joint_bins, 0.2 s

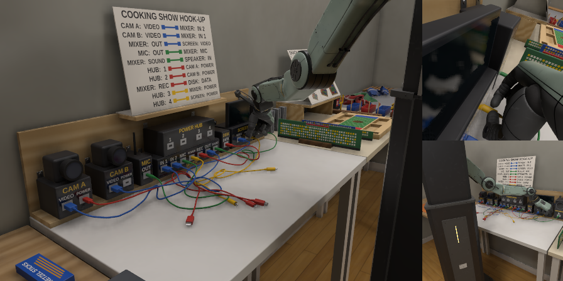R joints 96 37 43 -19 -44 66, -19 -750 43, 25 -27 -93, -81 -58 -5, 1, tips 21 41 128, 24 69 131, 8 54 76, -14 52 67. Torso joints 760. Base. Camera 624 499 426, -34 -90 -27, -94 35 -1

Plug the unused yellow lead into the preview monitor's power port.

131 117 156 135 113 118 22 129 126 128 128 132 127 128 127 134 128 126 134 128 128 128 128
